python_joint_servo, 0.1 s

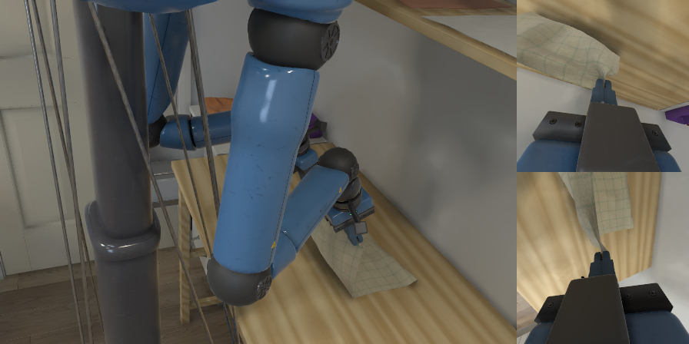R joints -31 -19 124 -10 -84 -57, 367 -86 974, 39 4 -92, 92 -6 39, 3. L joints -21 -22 126 -7 -81 -153, 375 128 975, 41 -4 -91, -9 99 -8, 3. Torso joints 821. Base. Camera -234 -774 1665, 38 76 -52, 91 -41 7
right.servo_j([-0.542, -0.334, 2.172, -0.168, -1.465, -0.994])
right.gripper.move(0.003)
left.servo_j([-0.375, -0.377, 2.200, -0.120, -1.412, -2.663])
left.gripper.move(0.003)
torso.move(0.821)
base.move(0.000, 0.000, 0.000)

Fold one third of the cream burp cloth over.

right.servo_j([-0.573, -0.360, 2.138, -0.157, -1.460, -0.957])
right.gripper.move(0.006)
left.servo_j([-0.385, -0.410, 2.170, -0.100, -1.398, -2.645])
left.gripper.move(0.006)
